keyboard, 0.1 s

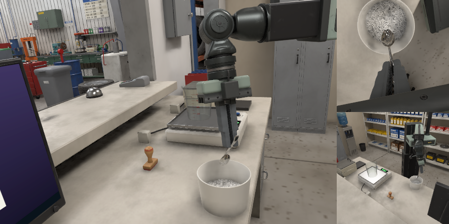R 119 254 537, 6 98 -21, 97 -1 22, 6. Camera 450, -3 30 95, 100 9 0

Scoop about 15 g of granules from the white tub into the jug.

> d1 r1 w4 k1 e1 x6
